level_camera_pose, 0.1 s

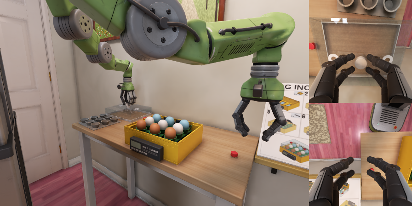R 279 169 405, 0 100 0, -79 0 61, 31, tips 18 -24 147, 18 23 147, -18 24 147, -18 -24 147. L -185 235 1074, 0 100 0, -81 0 59, 27, tips 18 22 147, 18 -21 147, -18 -22 147, -18 21 147. Base. Camera 320, 0 21 98, 100 0 0
R570542351500600500421500561031t500500500i500500500m500500500r500500500 L454559518500600500419500559027t500500500i500500500m500500500r500500500 B500500500

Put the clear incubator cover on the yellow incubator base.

Rm500499500r500501500 L454560518500600501419500559027r500500501
